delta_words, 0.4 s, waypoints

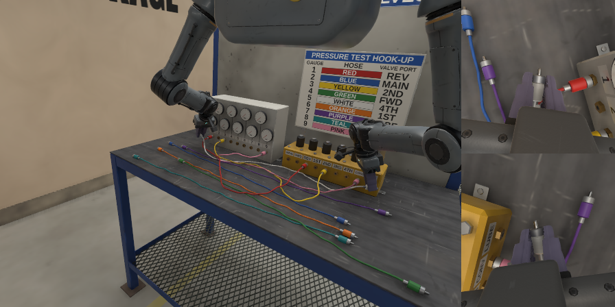R 521 425 820, 34 94 -6, -17 0 -99, 16. L -139 414 1299, -24 85 47, 89 0 45, 16. Base. Camera 492, 2 37 93, 100 -5 0

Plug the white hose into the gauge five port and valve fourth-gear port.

R left 30 up 17 away 13 ccw 23 close 16 L right 47 up 11 near 36 cw 25 close 16 B500500500
